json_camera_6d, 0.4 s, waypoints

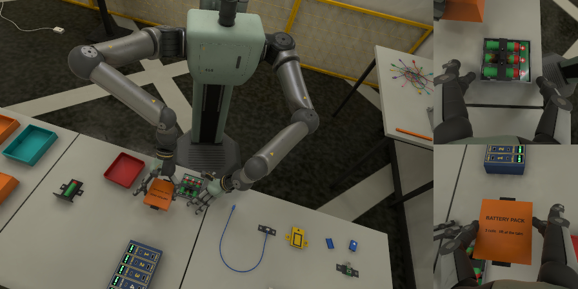R -215 186 924, -18 95 26, -98 -18 -1, 88, tips 0 -55 145, 23 84 143, 0 51 146, -23 78 145. L -66 181 1013, -66 25 71, 30 -77 56, 111, tips 0 66 145, 23 -83 143, 0 -62 146, -23 -95 135. Base. Camera 969, 11 -56 -82
{"right": {"position": [-0.215, 0.186, 0.924], "rotation": [-0.033, 0.257, -0.966, -0.984, -0.180, -0.014], "gripper": 0.088, "thumb": [0.000, -0.055, 0.145], "index": [0.023, 0.084, 0.143], "middle": [0.000, 0.051, 0.146], "ring": [-0.023, 0.078, 0.145]}, "left": {"position": [-0.066, 0.181, 1.013], "rotation": [-0.684, -0.587, -0.433, 0.305, -0.770, 0.561], "gripper": 0.111, "thumb": [0.000, 0.066, 0.145], "index": [0.023, -0.083, 0.143], "middle": [0.000, -0.062, 0.146], "ring": [-0.023, -0.095, 0.135]}, "base": [0.000, 0.000, 0.000]}

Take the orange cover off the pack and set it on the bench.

{"right": {"position": [-0.247, 0.230, 0.927], "rotation": [-0.026, 0.249, -0.968, -0.987, -0.163, -0.015], "gripper": 0.074, "thumb": [0.000, -0.013, 0.138], "index": [0.023, 0.089, 0.140], "middle": [0.000, -0.010, 0.126], "ring": [-0.023, 0.078, 0.145]}, "left": {"position": [-0.073, 0.161, 0.986], "rotation": [-0.681, -0.590, -0.434, 0.296, -0.764, 0.574], "gripper": 0.115, "thumb": [0.000, 0.067, 0.145], "index": [0.023, -0.101, 0.130], "middle": [0.000, -0.067, 0.146], "ring": [-0.023, -0.102, 0.130]}, "base": [0.000, 0.000, 0.000]}
